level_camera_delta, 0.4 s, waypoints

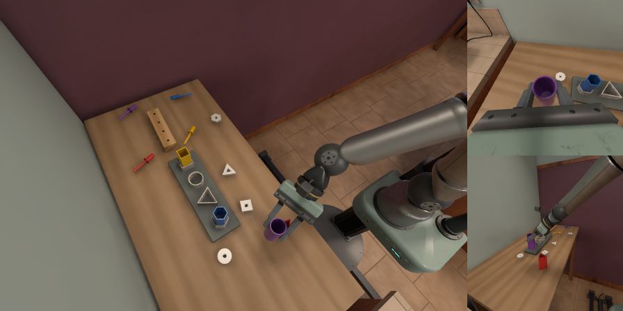R 146 595 136, -50 64 -58, -75 0 66, 42. Base. Camera 788, 5 86 51, 100 -6 0

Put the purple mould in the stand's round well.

R387499596500530500492
